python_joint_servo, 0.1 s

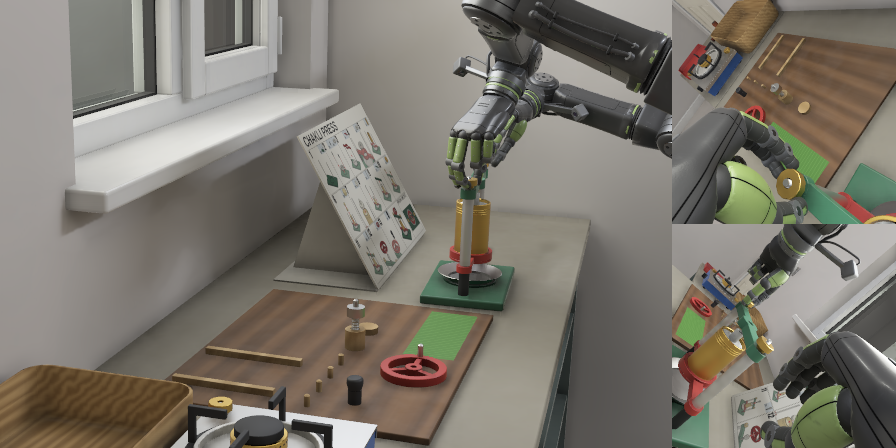R joints 53 31 -32 64 116 -84 -85, 553 -134 207, 11 59 -80, -15 80 58, 30, tips 15 25 124, 21 69 125, 4 70 125, -12 70 122, -28 72 109. L joints 113 16 -117 98 97 -102 158, 456 132 218, 0 -1 -100, -10 -99 1, 24, tips 15 -24 125, 24 -63 125, 7 -63 126, -10 -40 66, -22 -39 59. Torso joints 407. Base. Camera -394 1657 588, 57 -78 -25, -80 -60 2
right.servo_j([0.932, 0.538, -0.566, 1.111, 2.024, -1.458, -1.478])
right.gripper.move(0.030)
right.move_thumb(0.015, 0.025, 0.124)
right.move_index(0.021, 0.069, 0.125)
right.move_middle(0.004, 0.070, 0.125)
right.move_ring(-0.012, 0.070, 0.122)
right.move_little(-0.028, 0.072, 0.109)
left.servo_j([1.974, 0.278, -2.046, 1.715, 1.692, -1.777, 2.765])
left.gripper.move(0.024)
left.move_thumb(0.015, -0.024, 0.125)
left.move_index(0.024, -0.063, 0.125)
left.move_middle(0.007, -0.063, 0.126)
left.move_ring(-0.010, -0.040, 0.066)
left.move_little(-0.022, -0.039, 0.059)
torso.move(0.407)
base.move(0.000, 0.000, 0.000)

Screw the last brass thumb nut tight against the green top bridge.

right.servo_j([0.932, 0.538, -0.566, 1.112, 2.023, -1.458, -1.477])
right.move_index(0.021, 0.070, 0.125)
left.servo_j([1.989, 0.306, -2.046, 1.788, 1.610, -1.738, 2.659])
left.gripper.move(0.007)
left.move_thumb(0.015, -0.026, 0.124)
left.move_index(0.024, -0.059, 0.125)
left.move_middle(0.007, -0.060, 0.126)
left.move_little(-0.021, -0.039, 0.059)
